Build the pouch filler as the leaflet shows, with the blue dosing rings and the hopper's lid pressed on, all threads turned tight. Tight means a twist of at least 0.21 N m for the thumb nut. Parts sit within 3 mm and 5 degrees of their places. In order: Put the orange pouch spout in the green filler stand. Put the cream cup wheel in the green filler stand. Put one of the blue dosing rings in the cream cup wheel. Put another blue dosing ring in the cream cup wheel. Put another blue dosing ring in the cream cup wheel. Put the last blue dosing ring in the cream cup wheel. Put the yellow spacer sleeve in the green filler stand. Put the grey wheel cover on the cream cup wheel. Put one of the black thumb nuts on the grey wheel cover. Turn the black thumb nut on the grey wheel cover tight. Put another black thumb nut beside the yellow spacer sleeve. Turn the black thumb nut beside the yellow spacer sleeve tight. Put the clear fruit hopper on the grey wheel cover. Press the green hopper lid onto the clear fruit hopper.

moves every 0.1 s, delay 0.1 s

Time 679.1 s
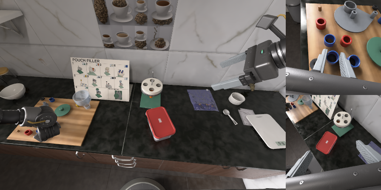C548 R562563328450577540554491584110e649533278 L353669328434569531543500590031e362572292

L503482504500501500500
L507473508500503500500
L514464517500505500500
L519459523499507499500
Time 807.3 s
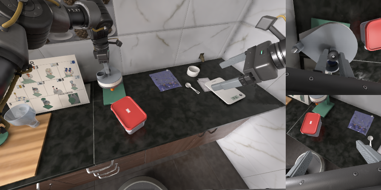C548 R562563328450577540554491584110e649534278 L452602385500600499497499400026e433521325

L498500500500538500500
L498500500500513500500
L499500500500480500500
L500500500500456500500
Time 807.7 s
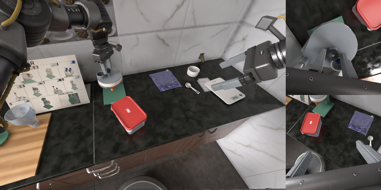C548 R562563328450577540554491584110e649534278 L451602385499600500467499405036e434519324

L501500500500442500500
L501500500501438500500
L500500499500438500500e498508502
L499500500500438500500e499504501
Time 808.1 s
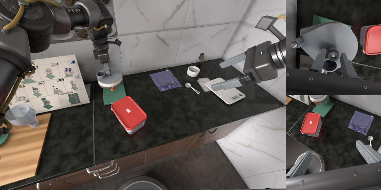C548 R562563328450577540554491584110e649534278 L451602385500600500549500413036e433524326

L499500500500439500500e502501501
L500500500500439500500e499500500
L500500500500439500500e499500500
L500499500500438500500e499499500
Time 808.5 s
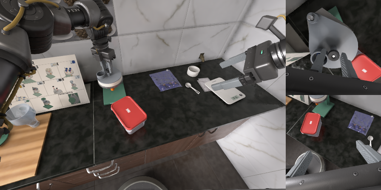C548 R562563328450577540554491584110e649534278 L451602385500600500594499465036e433524326

L500500499500439500500e499499500
L500500499500439500500e498500500
L500500500500439500500e499500500
L500499500500438500500e499499500
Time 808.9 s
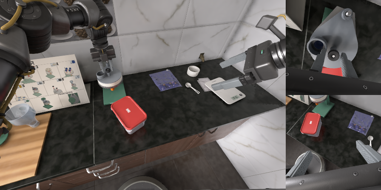C548 R562563328450577540554491584110e649534278 L451601385501600500590499543036e432524326

L500500500500438500500e500499500
L500500500500439500500e500499500
L500500500500438500500e500500500
L500500499500438500500e500499500
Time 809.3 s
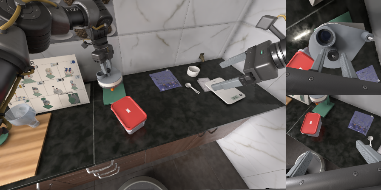C548 R562563328450577540554491584110e649534278 L451602385500600500531500595036e432524326

L499500499500438500500e499500500
L499500500500439500500e500500500
L500500500500439500500e500501500
L500500500500439500500e503501501
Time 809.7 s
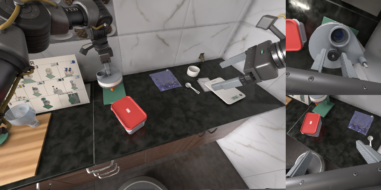C548 R562563328450577540554491584110e649534278 L451602385500600501452499588036e432524326

L500500500500438500500e501500500
L500500500500438500500e501500500
L500500499500439500500e499499499
L500499500500439500500
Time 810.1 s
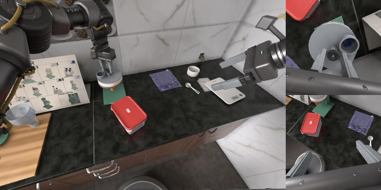C548 R562563328450577540554491584110e649534278 L451602385500600500403499526036e432524326

L500499500500438500500e501506501
L500500500500442500479
L500500500500460500500
L499500500500481500500
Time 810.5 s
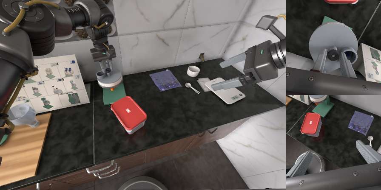C548 R562563328450577540554491584110e649534278 L451601385499600500413499451027e433526326

hold
L499500500500499500500
hold
hold
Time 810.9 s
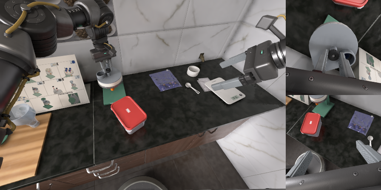C548 R562563328450577540554491584110e649534278 L451601385499600500418499443027e433527327

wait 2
L499500500500522500500
L499500500500544500500
L499500500500560500500
L499500500500561500500e497485495
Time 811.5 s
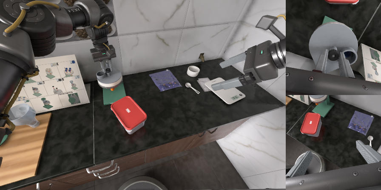C548 R562563328450577540554491584110e649534278 L451602385499600500406499465027e433526326

L499500500500562500500
L499500500500561500500
L499500500500561500500e498496498
L499500500500561500500
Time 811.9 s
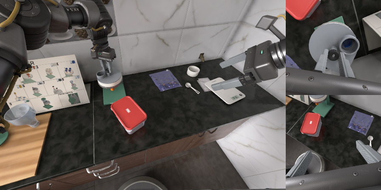C548 R562563328450577540554491584110e649534278 L451602385500600501410499544027e432521325

L499500500500561500500e499502501
L499500500500561500500e499502501
L499500500500561500500
L499500500500559500500e501499500
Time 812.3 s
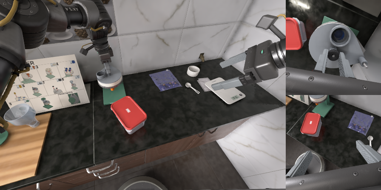C548 R562563328450577540554491584110e649534278 L451602385500600501469499595027e432521325

L499500500500549500500e501502501
L499500500500536500500
L499500500500528500500
L499500500500526500500e501501501
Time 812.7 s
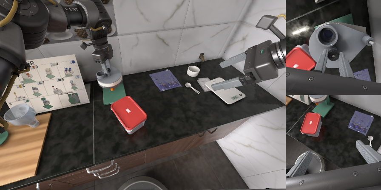C548 R562563328450577540554491584110e649534278 L451601385501600500533499594027e432521325

L499500500500526500500
L499500500500526500500
L499500500500526500500e502501501
L499500500500526500500
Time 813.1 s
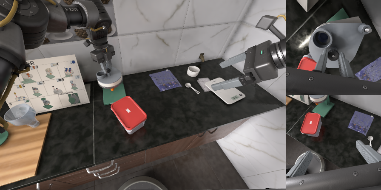C548 R562563328450577540554491584110e649534278 L452602385501600500563499578027e432520325

L499500500500526500500
L499500500500525501500e502500500
L499500500500520501500
L500500500500496500500e499499499
